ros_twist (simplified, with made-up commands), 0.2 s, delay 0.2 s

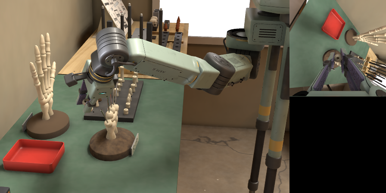R 674 461 1020, 40 -46 -79, 41 -69 60, 16. Base. Camera 386 1456 1491, 12 -91 -40, -99 -14 1

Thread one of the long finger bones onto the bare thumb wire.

twist: {linear: {x: 0.000, y: 0.000, z: 0.000}, angular: {x: 0.00, y: 0.00, z: 0.00}}
gripper: {position: 0.009}
cmd_vel: {linear: {x: 0.000, y: 0.000}, angular: {z: 0.00}}
